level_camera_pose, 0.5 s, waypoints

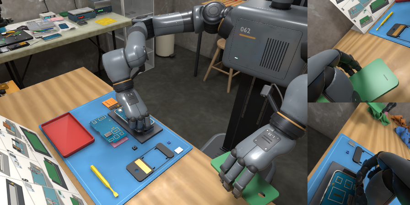R -53 519 545, -4 100 6, 53 7 -84, 0, tips 17 37 108, 25 55 109, 6 45 64, -14 43 58. L 199 444 310, 1 100 0, 89 -1 47, 67, tips 17 -6 124, 27 -90 125, 6 -90 125, -17 -91 121. Camera 1355, 0 61 79, 100 1 0
R487630386496600506553507416000t500500500i500500500m500500500r500500500 L550611328501600500589499547067t500500500i500500500m500500500r500500500

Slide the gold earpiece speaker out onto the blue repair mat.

R481629370t501509496i499491494 L550611328501600500589499547052t500487500i502507501m499505500r498502500
